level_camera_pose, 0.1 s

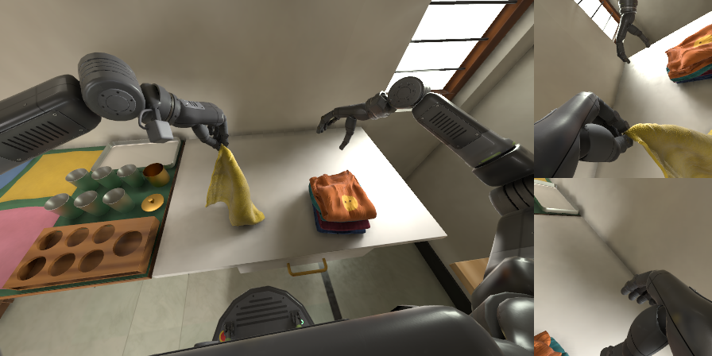R 216 370 484, -23 97 -6, -63 -10 77, 80, tips 15 -1 124, 21 94 125, 4 94 126, -12 95 121, -28 96 107. L -118 294 350, 8 98 16, -79 16 -59, 0, tips 16 -45 124, 22 -57 127, 5 -40 122, -13 -46 122, -28 -49 109. Base. Head -8 48. Camera 1380, 0 77 64, 100 0 0
R554593371477597494437490577080t500500500i500500500m500500500r500500500l500500500 L471573337508598516421516441000t500500500i500500500m500500500r500500500l500500500 B500500500 E500500

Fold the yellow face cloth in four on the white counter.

R554593372479598496436489576080l500500499 L472579342508599515422516440000t506459473i497530485m500505496l500499500
